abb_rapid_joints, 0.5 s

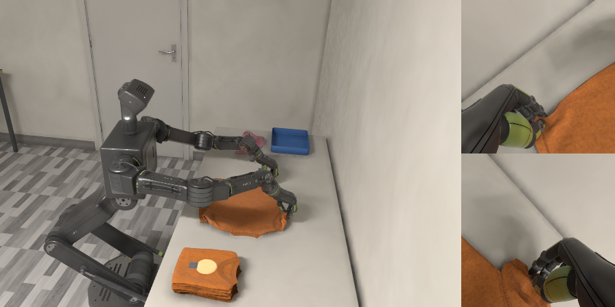R joints 93 22 -101 64 69 -49 43, 692 -112 825, 8 0 -100, 98 18 8, 0, tips 16 47 121, 24 56 126, 4 54 125, -12 50 122, -28 52 109. L joints 61 29 -50 83 34 -77 40, 642 176 807, 8 0 -100, -100 -1 -7, 0, tips 18 -49 120, 24 -59 126, 4 -54 123, -12 -52 122, -28 -54 109. Torso joints 278. Base. Camera 450 -1475 1827, 0 88 -47, 100 2 4
T_ROB_R: MoveAbsJ [93.1,22.3,-101.0,63.9,69.1,-48.5,42.6], vmax, fine, tool0;
T_ROB_R: g_MoveTo 0.0;
T_ROB_R: Set_thumb [16.1,46.7,121.3];
T_ROB_R: Set_index [23.5,55.8,125.7];
T_ROB_R: Set_middle [4.0,54.1,124.5];
T_ROB_R: Set_ring [-12.4,49.7,121.5];
T_ROB_R: Set_little [-27.9,51.6,109.1];
T_ROB_L: MoveAbsJ [61.1,29.0,-50.4,83.3,34.3,-76.6,39.5], vmax, fine, tool0;
T_ROB_L: g_MoveTo 0.0;
T_ROB_L: Set_thumb [17.5,-49.2,120.4];
T_ROB_L: Set_index [24.2,-59.1,125.8];
T_ROB_L: Set_middle [4.2,-53.7,123.4];
T_ROB_L: Set_ring [-12.5,-51.9,121.7];
T_ROB_L: Set_little [-27.5,-53.8,109.4];
Set_torso [278.3];
Set_base [0.0,0.0,0.0];

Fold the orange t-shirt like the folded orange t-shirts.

T_ROB_R: MoveAbsJ [98.6,28.8,-102.6,81.0,59.9,-53.6,58.8], vmax, fine, tool0;
T_ROB_R: Set_thumb [19.4,72.2,106.7];
T_ROB_R: Set_index [19.4,34.3,116.3];
T_ROB_R: Set_middle [4.7,45.3,120.3];
T_ROB_R: Set_ring [-12.4,48.7,121.5];
T_ROB_R: Set_little [-27.9,51.1,109.1];
T_ROB_L: MoveAbsJ [59.4,32.2,-49.5,92.2,31.9,-78.1,43.1], vmax, fine, tool0;
T_ROB_L: Set_thumb [19.4,-71.8,107.3];
T_ROB_L: Set_index [20.1,-38.8,117.4];
T_ROB_L: Set_middle [4.7,-48.3,120.6];
T_ROB_L: Set_ring [-12.5,-51.5,121.7];
T_ROB_L: Set_little [-27.4,-54.1,109.4];
Set_torso [279.5];
